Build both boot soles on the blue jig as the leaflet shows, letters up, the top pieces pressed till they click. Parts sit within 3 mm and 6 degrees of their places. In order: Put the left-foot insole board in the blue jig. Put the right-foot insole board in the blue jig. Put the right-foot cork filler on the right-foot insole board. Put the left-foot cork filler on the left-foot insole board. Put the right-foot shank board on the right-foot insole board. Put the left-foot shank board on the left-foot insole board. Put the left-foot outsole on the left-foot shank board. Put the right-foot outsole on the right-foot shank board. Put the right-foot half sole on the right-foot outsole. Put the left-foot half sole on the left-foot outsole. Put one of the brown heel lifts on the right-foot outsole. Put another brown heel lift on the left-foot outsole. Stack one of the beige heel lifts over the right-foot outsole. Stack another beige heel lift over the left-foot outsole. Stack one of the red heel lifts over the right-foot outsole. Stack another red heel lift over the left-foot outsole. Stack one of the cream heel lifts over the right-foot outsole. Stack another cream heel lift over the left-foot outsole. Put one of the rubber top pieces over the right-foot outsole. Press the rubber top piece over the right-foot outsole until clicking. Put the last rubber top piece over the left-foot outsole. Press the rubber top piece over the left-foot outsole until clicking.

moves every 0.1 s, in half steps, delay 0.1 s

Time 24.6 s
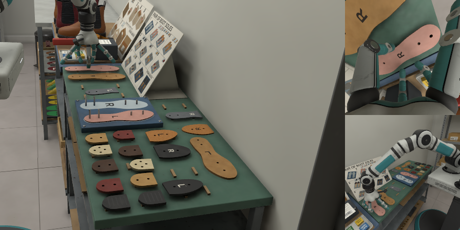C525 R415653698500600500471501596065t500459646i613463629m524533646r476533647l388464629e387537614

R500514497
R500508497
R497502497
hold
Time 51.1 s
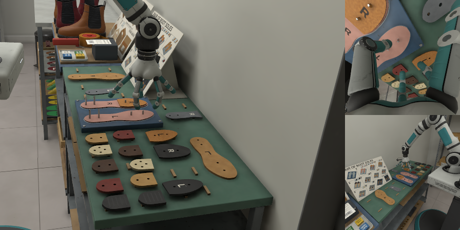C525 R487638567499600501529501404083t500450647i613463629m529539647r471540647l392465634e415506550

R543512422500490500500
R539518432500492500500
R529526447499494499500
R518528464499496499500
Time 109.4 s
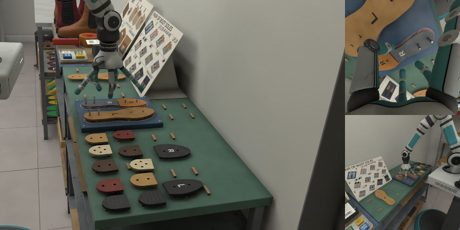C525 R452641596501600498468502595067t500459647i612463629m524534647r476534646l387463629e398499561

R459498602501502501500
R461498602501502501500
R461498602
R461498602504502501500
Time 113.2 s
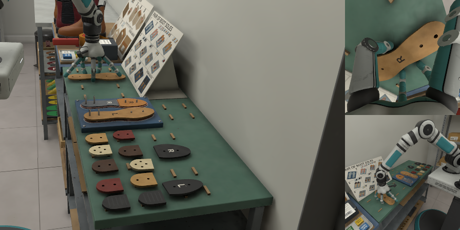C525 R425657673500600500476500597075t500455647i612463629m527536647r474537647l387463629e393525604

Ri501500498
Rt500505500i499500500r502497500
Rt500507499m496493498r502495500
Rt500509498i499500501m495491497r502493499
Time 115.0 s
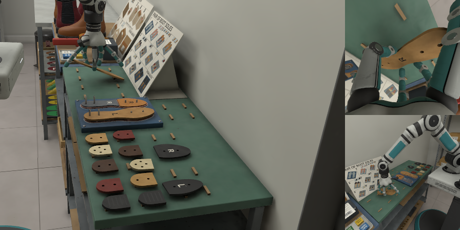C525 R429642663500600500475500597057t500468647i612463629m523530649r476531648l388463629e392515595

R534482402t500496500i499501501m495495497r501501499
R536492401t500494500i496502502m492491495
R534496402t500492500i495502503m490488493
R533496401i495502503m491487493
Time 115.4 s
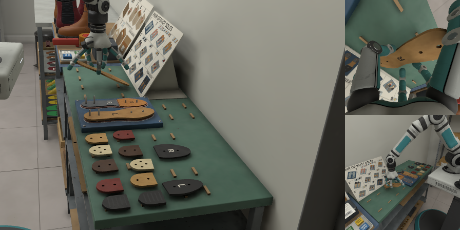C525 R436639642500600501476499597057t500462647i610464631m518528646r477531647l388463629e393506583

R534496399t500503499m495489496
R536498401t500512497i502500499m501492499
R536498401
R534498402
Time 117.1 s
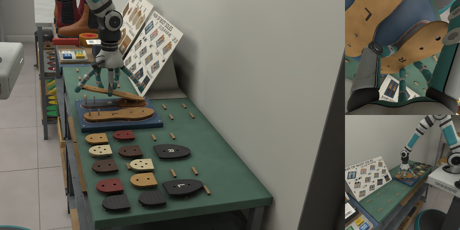C525 R453641596500600500475500597057t500467646i612463629m523530648r477531647l388463629e399499562

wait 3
Rt500498501r488517500
Rt500496501r487517500
Rt500496501r487517500
Rm497495498r493510499
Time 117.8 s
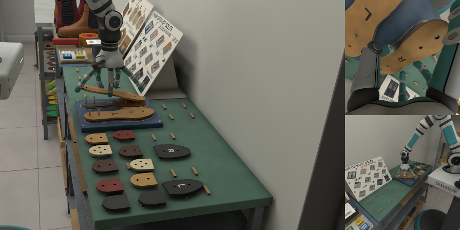C525 R453641596500600500475500597069t500463647i612463629m521528647r468544647l388463629e399499562

Rt500502499m497495498
Rt500506498m497495498
Rt500510497m497495498
hold
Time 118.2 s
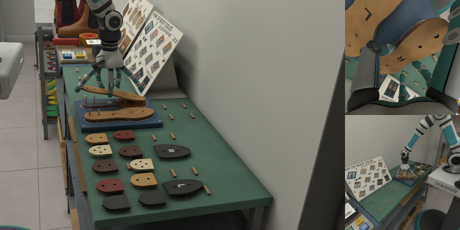C525 R453641596500600500476500597073t500462647i612463629m520526646r463551646l388463629e399499562

Rt500503499
Rt500503500
Rt500504500
Rt500506499
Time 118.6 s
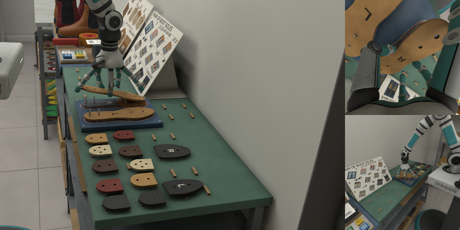C525 R453641596500600500476500597073t500463647i612463629m520527646r463551646l388463629e399499562

Rt500507498
R500502497496500504500t500508497
R501506499493500510500
R501508501489500514500
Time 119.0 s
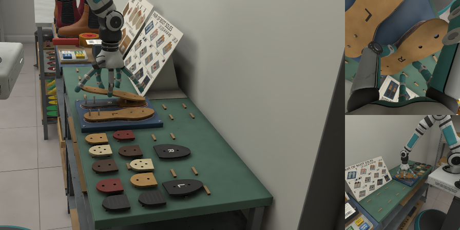C525 R453642596497600498476501597072t500465647i612463629m520528647r463551646l388463629e399500562

R500510500487502516500
R501508499490502516500
R500508497492500514500
R499506499493500510500
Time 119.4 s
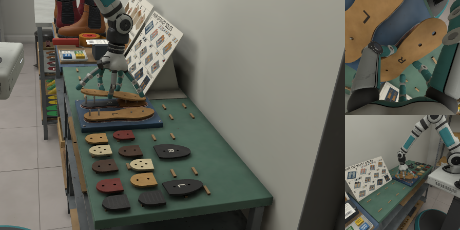C525 R453644596486599491476506597072t500466647i612463629m520528647r463551646l388463629e405504566

R499504499494500506500
R499500499497500503500
hold
hold
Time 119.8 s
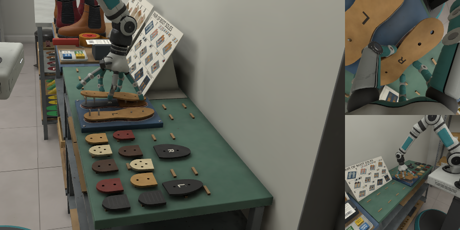C525 R453645596482598487476508597072t500466647i612463629m520528647r463551646l388463629e408507568

Rt500499500r505493501
hold
Rr504494500
Rt500502499
Rt500505498
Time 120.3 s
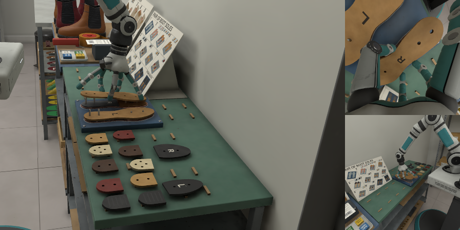C525 R453645596482598487476508597068t500462647i612463629m520526646r467545647l388463629e408507568

Rt500508498
hold
hold
Rt500502500
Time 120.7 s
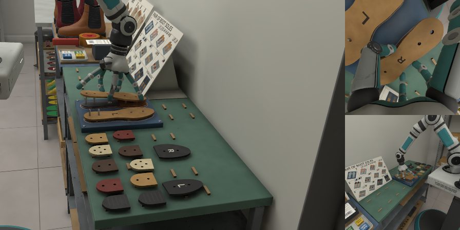C525 R453645596482598487476508597067t500464647i612463629m519527646r468545647l388463629e408507568

Rt500502499r500499500
Rt500504499
Rt500506498
Rt500508497
R500498497501502501500t500509497
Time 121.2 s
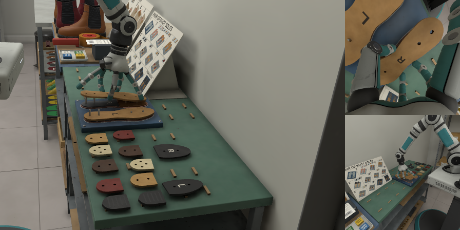C525 R453645596482598487476508597067t500464647i612463629m519527646r467545647l388463629e408507568

R500498497501506501500
R501498496503510500500
R500496494503510500500
R500496494504510501500
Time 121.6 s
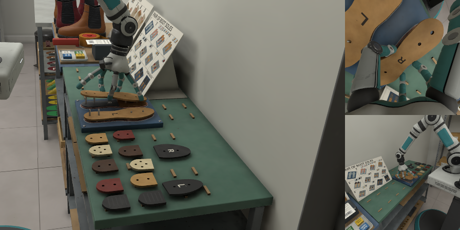C525 R453645596481598489479507598067t500465647i612463629m519528647r468545647l388463629e408507567

R499498496504510501500
R500498497503508500500
R500498497503506500500
hold
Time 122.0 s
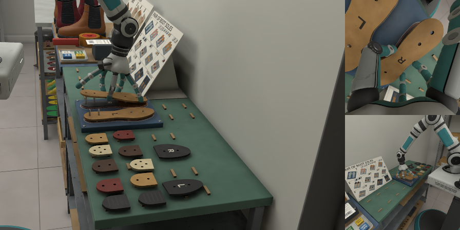C525 R454645596480598493486505599067t500465647i612463629m519528647r467545647l388463629e409506566

R499498496500502500500
R499498499500502500500
R499498499
hold
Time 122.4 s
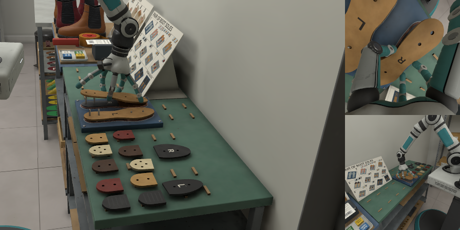C525 R454645595480598493488504599067t500465647i612463629m519528647r467545647l388463629e409506566

hold
hold
R499500496501500499500
R497502494503500497500
R496502496504500496500
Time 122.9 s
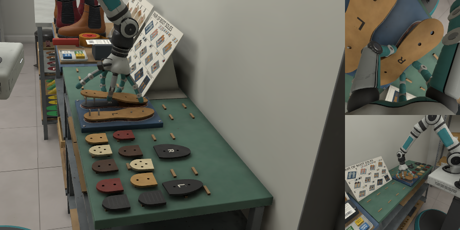C525 R454645595480598494488504599067t500465647i612463629m519528647r467545647l388463629e409506566

R497502497
R499502499501500496500
R497504497501500496500
R497502497503500494500
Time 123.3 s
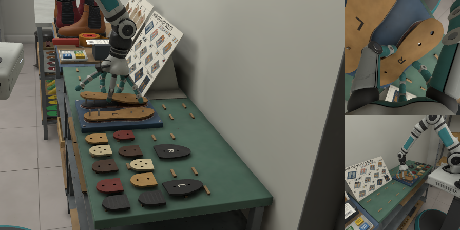C525 R454646595483598496489502599067t500465647i612463629m519528647r467545647l388463629e408506565

R497502497503500494500
R497502497501500493500
R497504497501500493500
R497504497503500494500
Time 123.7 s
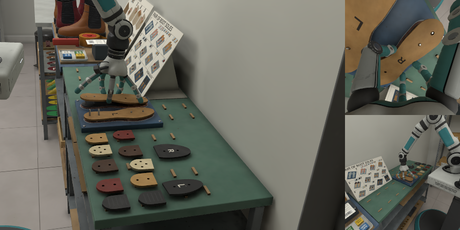C525 R453647595487599497488501599067t500465646i612463629m519528647r467545647l388463629e407505565

R497504497503500494500
R497504497503500494500
R496504499503500494500
R499504499501500496500
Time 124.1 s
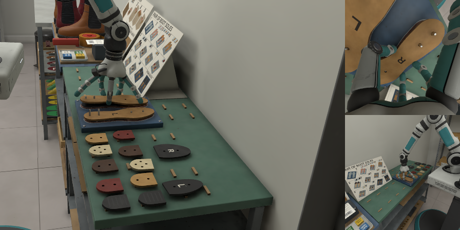C525 R453649595491600499488500599067t500465646i612463629m519528647r467545647l388463629e406504565

R499506499500500497500
R497506497500500497500
R497504497
hold
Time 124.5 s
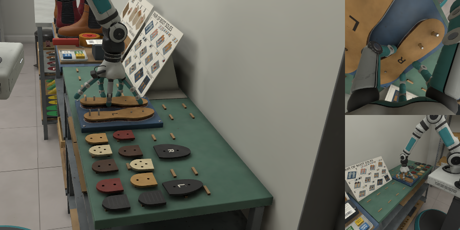C525 R453650595494600499489500599067t500465646i612463629m519528647r468545647l388463629e406505565

R499500499
hold
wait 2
Rt500500501m499496499r500499500
Rt500499500m500499500r500500501
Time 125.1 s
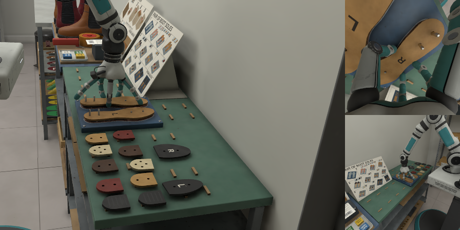C525 R453651595494600499488500599067t500465647i612463629m519528647r468545647l388463629e407505565

Rm500501500r500501500
Rt500500499m501501500r499501500
Rm501501500r499502500
Rt500499500m501501500r498502500
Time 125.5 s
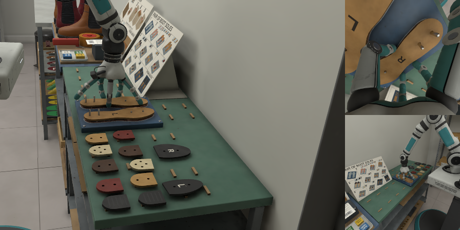C525 R453651595494600499488500599070t500463647i612463629m520530647r467546647l388463629e407505565

Rt500495500m503504500r497504500
Rt500488500m508509500r495506500l499500500
Rt500485500m511513500r494508500
Rt500485500i501500500m511513500r493509500
Rt500489500m508510500r494508500
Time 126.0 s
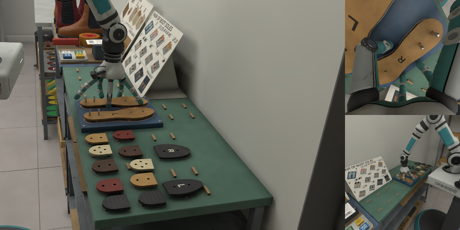C525 R453651595494600499488500599092t500451647i612463629m528539647r462553647l387463629e407505565

Rr497504500
hold
Rr501499500
Rr501498500
hold
Rr502497500
hold
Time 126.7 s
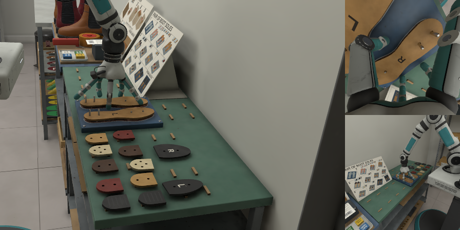C525 R453651595494600499488500599107t500442647i613463629m534546647r459556647l387463629e407505565

Rr502497500
Rr502497500
hold
Rr502497500
hold
Rr502497500
Rr502497500
hold
Rr502497500
hold
Rr502498500
hold
R499494499
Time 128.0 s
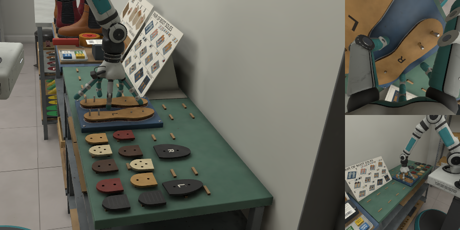C525 R453651595494600499488500599100t500442647i613463629m534546647r465548647l387463629e407505565

R499490499
R499484496
R499478496
R507472487500504500500
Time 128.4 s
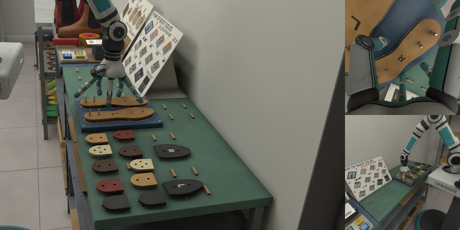C525 R453649595494600499488500599100t500442647i613463629m534546647r466548647l387463629e406504565

R518468473500510500500
R533472454499516499500
R546482439499524499500
R557490424499534499500
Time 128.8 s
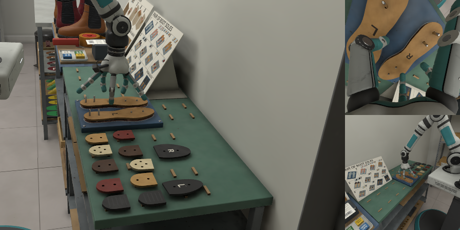C525 R458643588494600499497501600100t500442647i613463629m534546647r466548647l387463629e404502560

R566494413499544499500
R571498407497550497500
R571500407497554497500
R570498406496558496500
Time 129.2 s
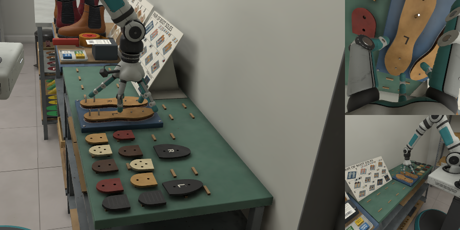C525 R473642570495600500530502595100t500442647i613463629m534546647r466548647l387463629e410503553

R570498406497560494500
R570498406499560496500
R570498406499558496500
R571498407497556497500
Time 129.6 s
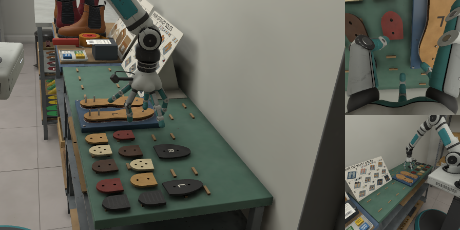C525 R488642550497600501568501573100t500442647i613463629m534546647r466548647l387463629e417507545

R570498409497552497500
R566500413500546497500
R559502423500538497500
R549506436500528497500
